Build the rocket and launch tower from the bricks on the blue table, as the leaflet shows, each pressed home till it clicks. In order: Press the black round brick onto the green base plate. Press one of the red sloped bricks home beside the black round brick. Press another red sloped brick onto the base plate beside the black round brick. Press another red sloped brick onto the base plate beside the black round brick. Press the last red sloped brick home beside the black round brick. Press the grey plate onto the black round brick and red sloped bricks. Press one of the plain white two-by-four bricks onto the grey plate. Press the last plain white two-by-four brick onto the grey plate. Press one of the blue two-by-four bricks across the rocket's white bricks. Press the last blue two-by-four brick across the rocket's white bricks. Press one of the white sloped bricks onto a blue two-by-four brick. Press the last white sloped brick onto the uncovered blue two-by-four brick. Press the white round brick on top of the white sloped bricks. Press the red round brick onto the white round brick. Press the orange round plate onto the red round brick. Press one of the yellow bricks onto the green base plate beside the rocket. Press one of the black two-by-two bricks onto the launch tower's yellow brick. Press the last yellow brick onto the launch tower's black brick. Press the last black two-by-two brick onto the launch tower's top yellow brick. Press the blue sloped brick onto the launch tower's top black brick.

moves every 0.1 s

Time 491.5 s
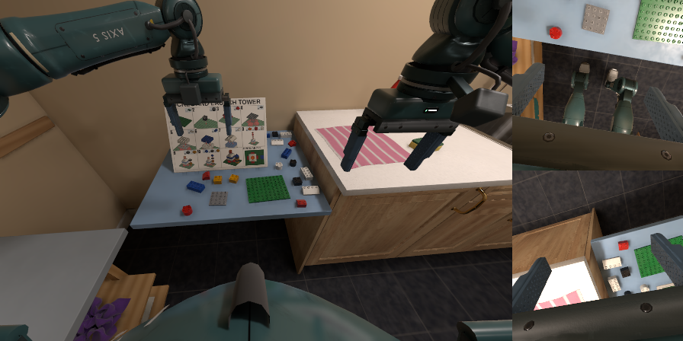C542 R557551311500600500400500497110e618530285 L469554346500600500600500503110e412513299 E498542

hold
B504500502
B516500508
B531500515
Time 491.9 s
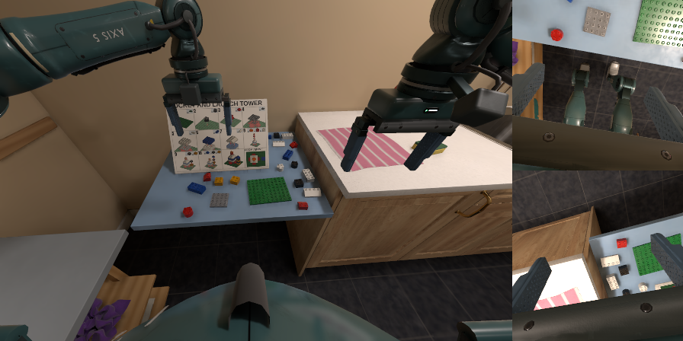C541 R557551312500600501400500497110e619530284 L469554346500600501600500503110e412514298 E498542

B546500522
B556500526
B560500528
B559500528
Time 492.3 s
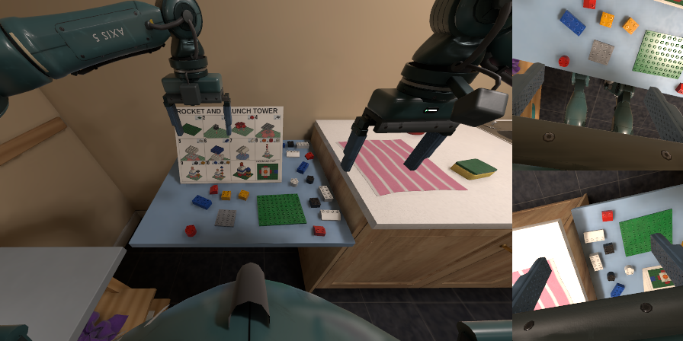C542 R557551311500600500400500497110e618530285 L469554346500600500600500503110e412513298 E498542

B553500525
B542500520
B528501514
B513501507
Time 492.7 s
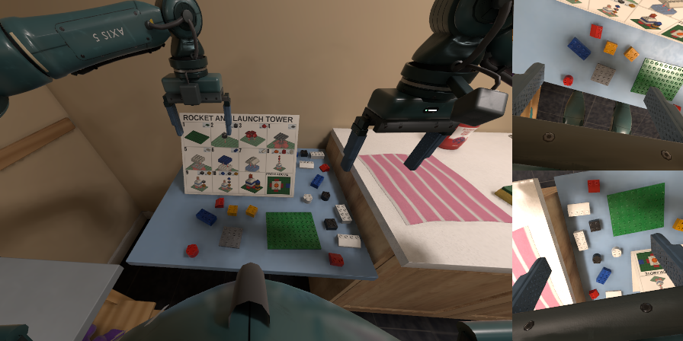C542 R557551311500600500400500497110e619530283 L469555346500600500600500503110e412513297 E498542

hold
hold
hold
hold
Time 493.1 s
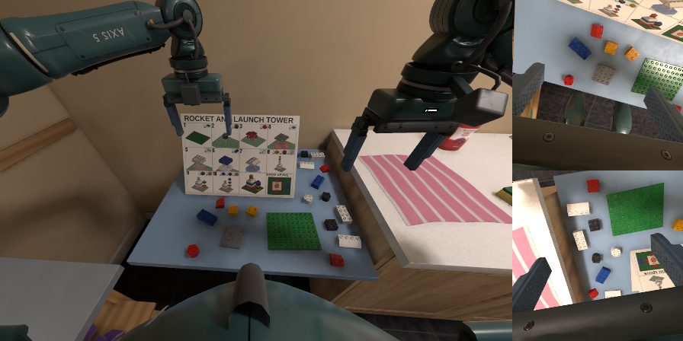C542 R557551311500600500400500497110e618530285 L469554346500600500600500503110e412513299 E498542

hold
hold
R503507508500500500493e501499498
R505516519500500500467e503499496
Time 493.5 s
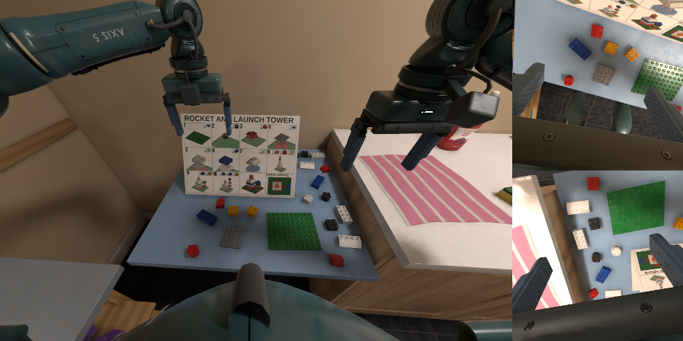C542 R558553314501600500400501497103e619530285 L469554346500600500600500503110e412513299 E498542

R508525530e504499495
R510532537500500500460e502497497
R512537543500500500465e499502502
R513540546501500500500
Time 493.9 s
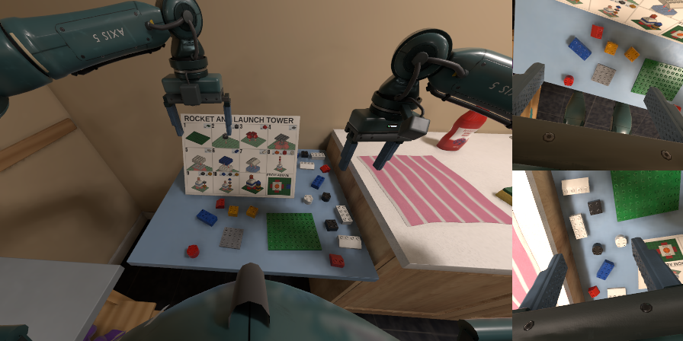C542 R562566329500600499400500497067e619530284 L469554346500600500600500503110e412513299 E498542

R513542547
R513544546
R511547542
R510551537
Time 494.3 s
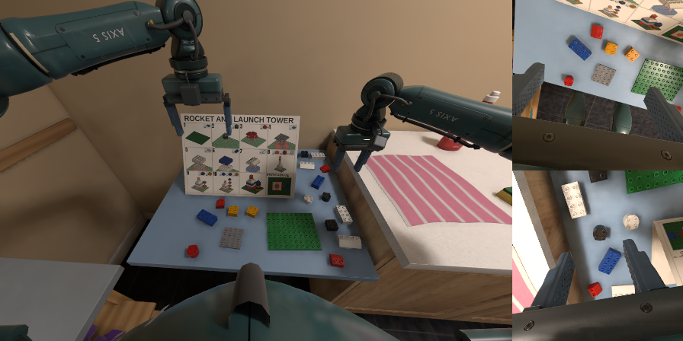C542 R568585347501600499400501497054e615536290 L469554346500600500600500503110e412513299 E498542

R508556530
R505559522
R503557514
R501552508e494516504
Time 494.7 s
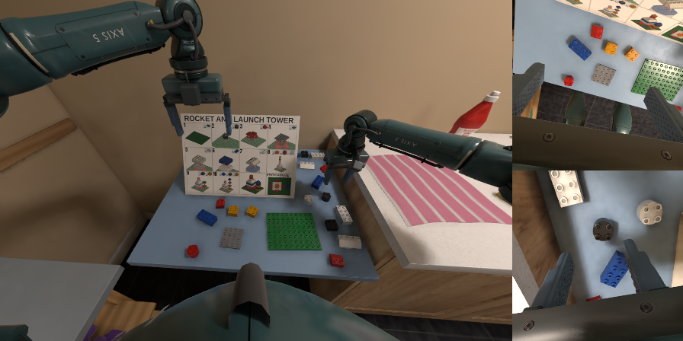C542 R570609355501600499400501497054e611545294 L469554346500600500600500503110e412513299 E498542

R500541504e495513503
R500528501
R500514500
R500505500
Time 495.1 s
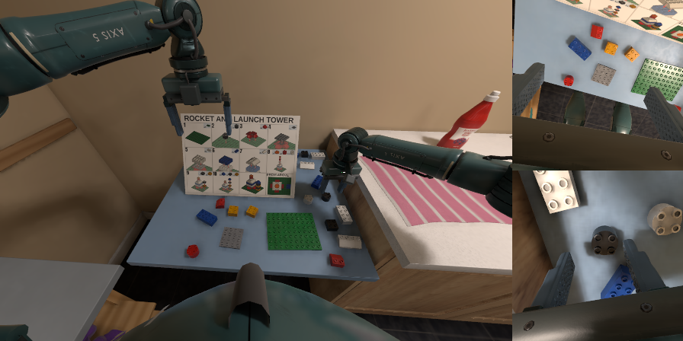C542 R570619356501600500400501497054e610550294 L469554346500600500600500503110e412513299 E498542

hold
hold
R496503499
R493507499
R493513499
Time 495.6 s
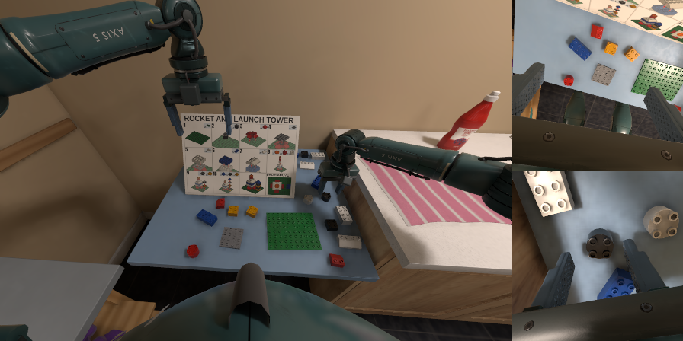C542 R568621356501600500400501497054e609550295 L469554346500600500600500503110e412513299 E498542

R497517499500500500490
R499515500
R500509500
R500504500
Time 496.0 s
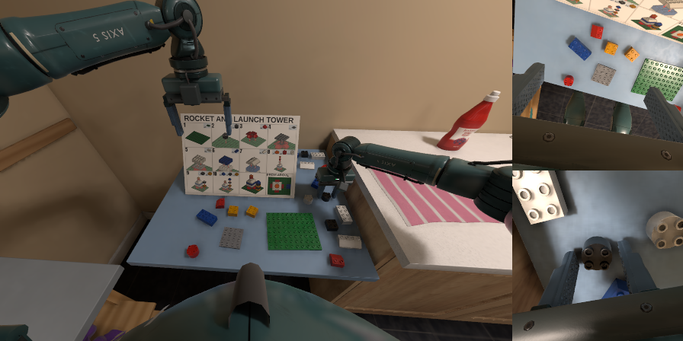C542 R568626356501600500400501497044e608553295 L469554346500600500600500503110e412513299 E498542

R500502500
hold
R500500500500500500476
hold
hold
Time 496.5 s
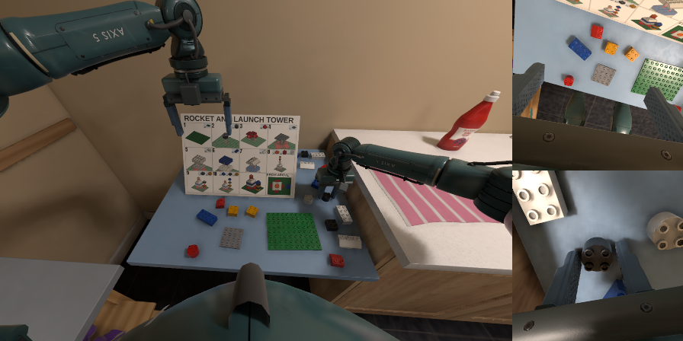C542 R568626356501600500400501497035e608553295 L469554346500600500600500503110e412513299 E498542

hold
hold
hold
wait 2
R499490499
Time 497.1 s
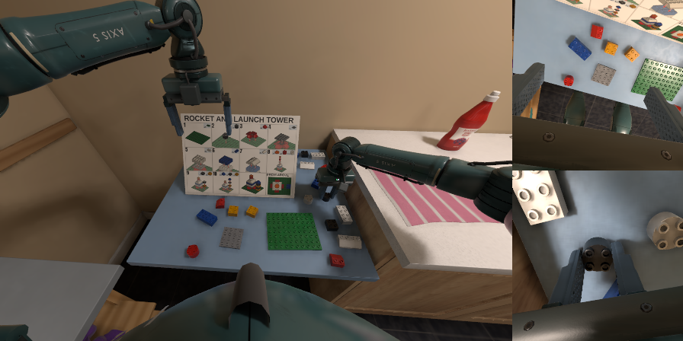C542 R568626356501600500400501497030e608553295 L469554346500600500600500503110e412513299 E498542

R497479497
R488470491500498500500
R478470482500496500500
R466478473500494500500
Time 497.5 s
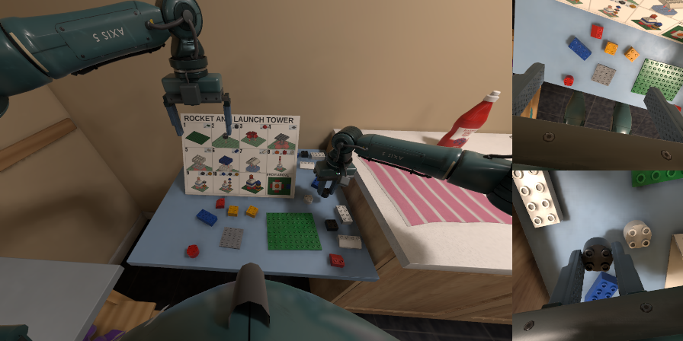C542 R563616352501600501400501495030e609549295 L469554346500600500600500503110e412513299 E498542

R458488467500493500500
R454496464499493500500
R454500464499493500500
R455503464499493500500
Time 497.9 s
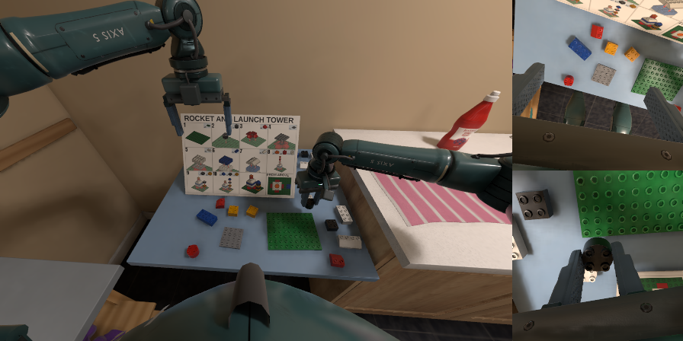C542 R543613336501600501401501484030e607549297 L469554346500600500600500503110e412513299 E498542

R455505464500493501500e482504513
R459510467500494501500e479504514
R465515473500495500500e481508512
R477518482499496500500
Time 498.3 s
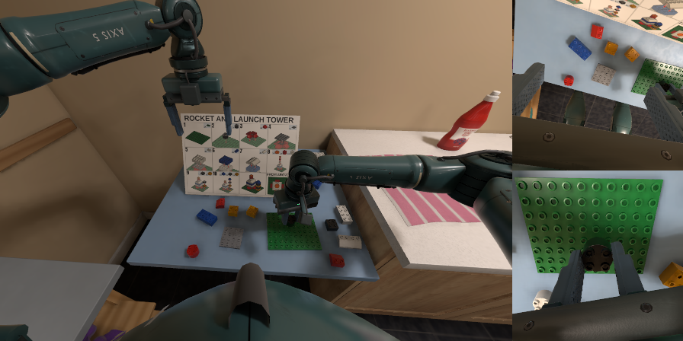C542 R527617324501600501403501475030e598551303 L469554346500600500600500503110e412513299 E498542

R489517491
R497511497
hold
hold
R500500500
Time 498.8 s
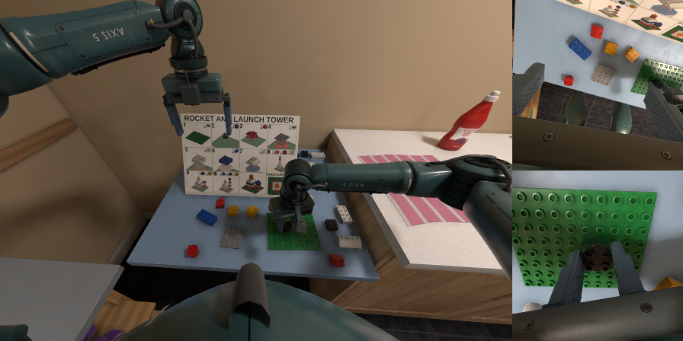C542 R525621322501600501403501474030e596554303 L469554346500600500600500503110e412513299 E498542

hold
R502502502
R505503504
R504505503
R502505501
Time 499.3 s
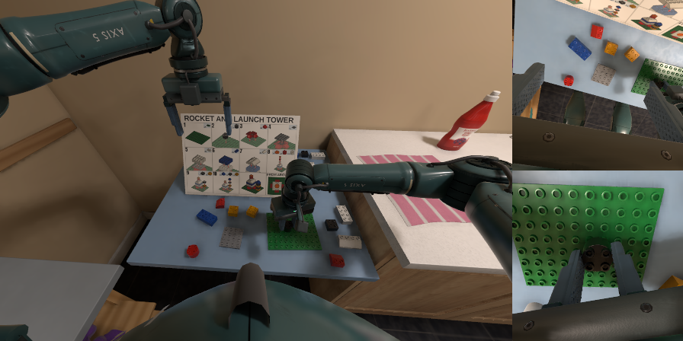C542 R527622323501600501403501475030e597554303 L469554346500600500600500503110e412513299 E498542

R500506500
R500506500
R500507499
R500509499
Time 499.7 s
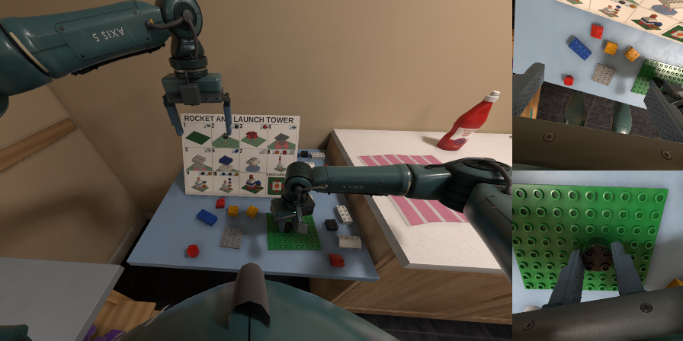C542 R527624324501600501403501475030e597555303 L469554346500600500600500503110e412513299 E498542

R500512499
R500511498
R500507499
R500502499
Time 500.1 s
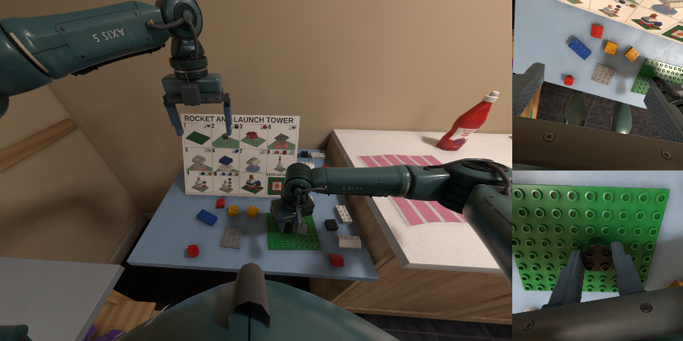C542 R527625324501600501403501475030e596555303 L469554346500600500600500503110e412513299 E498542

R500501499
R500500499
hold
hold
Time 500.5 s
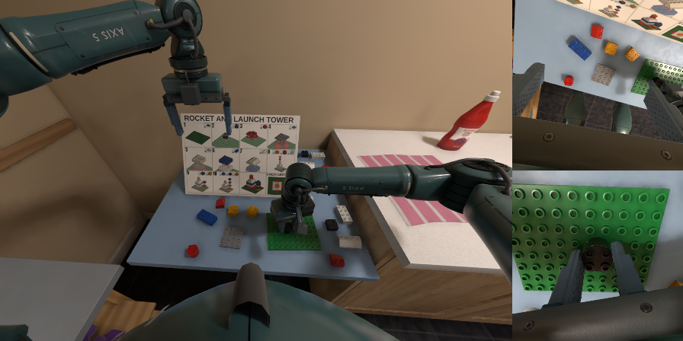C542 R527624323501600501403501474030e597555303 L469554346500600500600500503110e412513299 E498542

R500500500500500500514
R500500500500500500512
hold
hold
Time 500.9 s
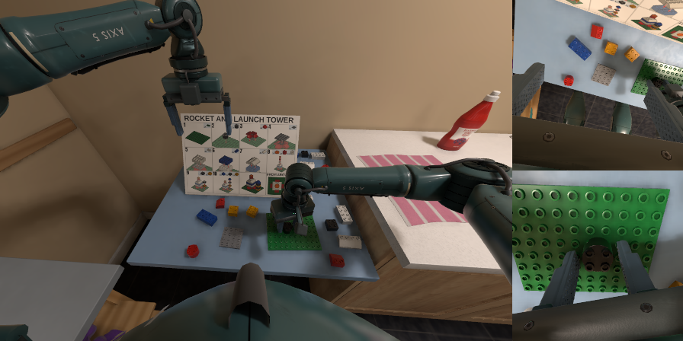C542 R527625323501600501403501474042e597555303 L469554346500600500600500503110e412513299 E498542

R500499500
R500490500
R502479499500501500503
R510470493500504500500
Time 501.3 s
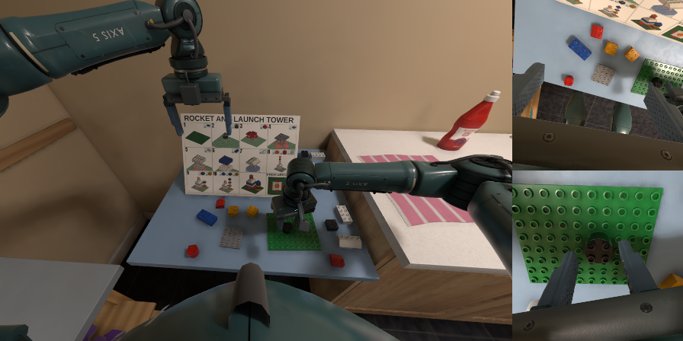C542 R527619323501600501403501476045e597553303 L469554346500600500600500503110e412513299 E498542

R520468485500507500508
R532477476499511500500
R540488470499514500500
R544497465499516500500
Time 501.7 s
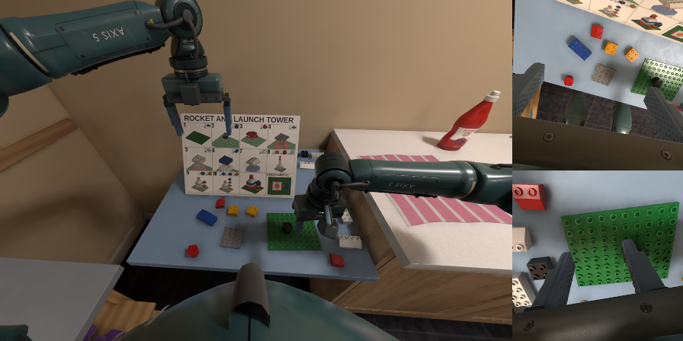C542 R541610312501600501400501492053e610548294 L469554346500600500600500503110e412513299 E498542

R544502465500516500500
R539509469499514500500
R533515474499512500500
R521519483499508500500
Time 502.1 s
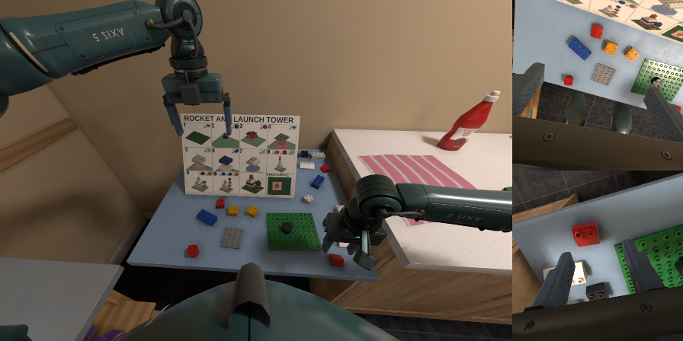C542 R556615300500600500401500511053e625548276 L469554346500600500600500503110e412513299 E498542

R510518491500504500500
R503511497
R501504499
hold
hold
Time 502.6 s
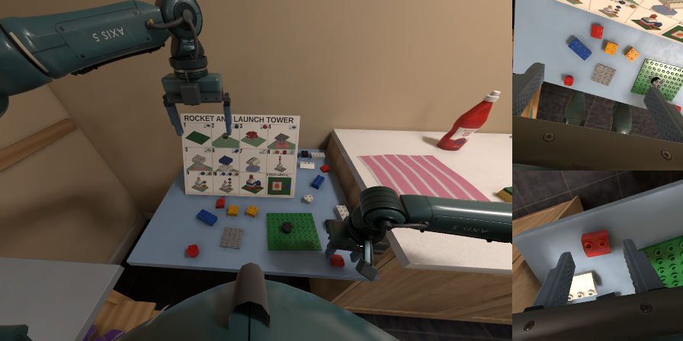C542 R558619299500600501401500513053e626549273 L469554346500600500600500503110e412513299 E498542

R501504502500501499500
R502508504
R501513503500501499500
R500517501500501500491
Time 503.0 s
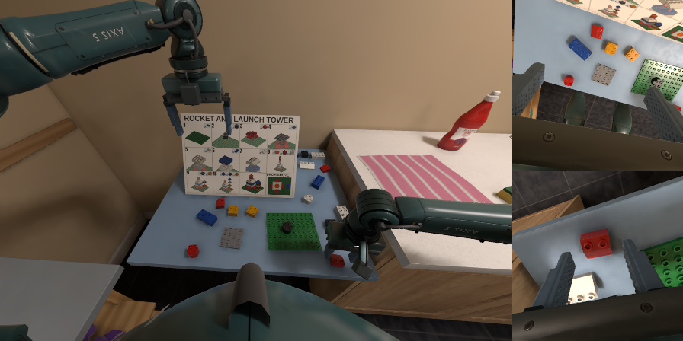C542 R558622300501600501401501515053e626551274 L469554346500600500600500503110e412513299 E498542

R500515500
R500510500
R500504500
hold
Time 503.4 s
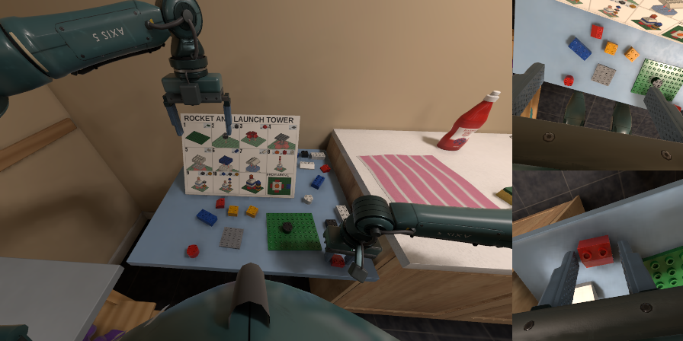C542 R558626300501600501401501515044e625552274 L469554346500600500600500503110e412513299 E498542

hold
R500500500500500500476
hold
hold
hold
